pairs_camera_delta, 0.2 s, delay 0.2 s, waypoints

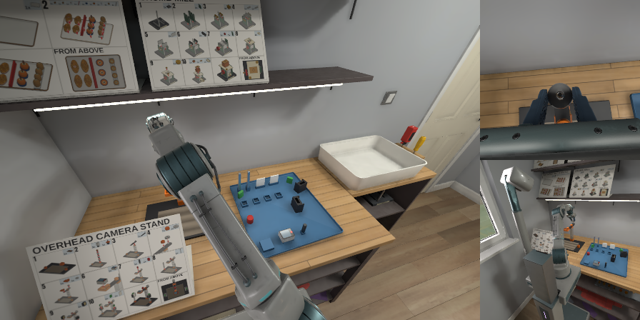R -316 -35 864, -13 41 90, 96 -16 22, 36. Base. Camera 775, 0 -81 -59

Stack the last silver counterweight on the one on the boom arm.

position x=+0 y=+6 z=+5 rotation rx=-0.3 ry=-0.2 rz=+0.2 grip=-9 | base forward=+0 left=+0 turn_left=+0.0
